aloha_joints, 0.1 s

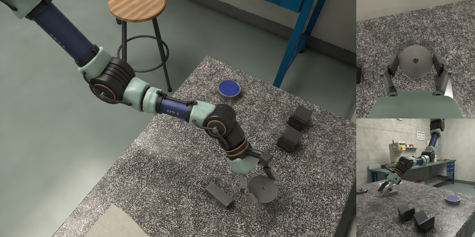R joints -11 32 61 -21 -48 -151, 684 75 63, 73 -12 -67, -17 -99 0, 80. Torso joints 362. Base. Camera 675 -339 897, -31 47 -82, 83 55 0
[-0.199, 0.557, 1.058, -0.365, -0.843, -2.641, 0.83, 0.362, 0.000, 0.000, 0.000]

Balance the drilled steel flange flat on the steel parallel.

[-0.175, 0.456, 1.260, -0.318, -0.928, -2.713, 0.73, 0.362, 0.000, 0.000, 0.000]
